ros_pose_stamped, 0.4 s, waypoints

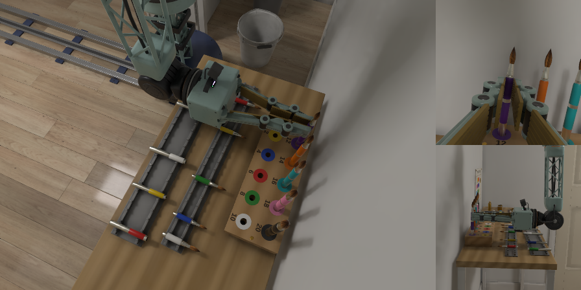R 576 660 931, 2 100 1, 100 -2 0, 12. Camera 882 596 1427, -36 -15 -92, -37 93 -1
pose: {position: {x: 0.5760, y: 0.6601, z: 0.9313}, orientation: {x: -0.503, y: -0.493, z: -0.509, w: 0.495}}
gripper: {position: 0.0119}

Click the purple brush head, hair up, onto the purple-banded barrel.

pose: {position: {x: 0.5762, y: 0.6599, z: 0.9343}, orientation: {x: -0.506, y: -0.495, z: -0.506, w: 0.492}}
gripper: {position: 0.0069}
